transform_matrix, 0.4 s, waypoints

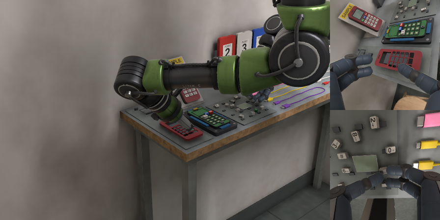R 394 -112 15, 0 5 -100, -2 -100 -5, 3, tips 0 -11 129, 12 11 131, -12 8 130. L 396 221 84, 55 -66 -52, -80 -24 -55, 40, tips 0 29 130, 12 -28 131, -12 -28 131. Base. Camera -349 811 534, 72 -54 -42, -61 -79 -3
right matrix: 1.000 -0.020 -0.001 0.394 -0.020 -0.998 0.054 -0.112 -0.002 -0.054 -0.999 0.015; gripper: 0.003; thumb: 0.000 -0.011 0.129; index: 0.012 0.011 0.131; middle: -0.012 0.008 0.130
left matrix: -0.237 -0.804 0.546 0.396 -0.713 -0.238 -0.660 0.221 0.660 -0.545 -0.517 0.084; gripper: 0.040; thumb: 0.000 0.029 0.130; index: 0.012 -0.028 0.131; middle: -0.012 -0.028 0.131
base: 0.000 0.000 0.000

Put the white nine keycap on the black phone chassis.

right matrix: 0.990 -0.139 -0.037 0.384 -0.137 -0.989 0.050 -0.003 -0.044 -0.044 -0.998 0.038; gripper: 0.000; thumb: 0.000 -0.009 0.128; index: 0.012 0.009 0.130
left matrix: -0.236 -0.804 0.546 0.396 -0.713 -0.239 -0.660 0.221 0.661 -0.545 -0.517 0.084; thumb: 0.000 0.030 0.130
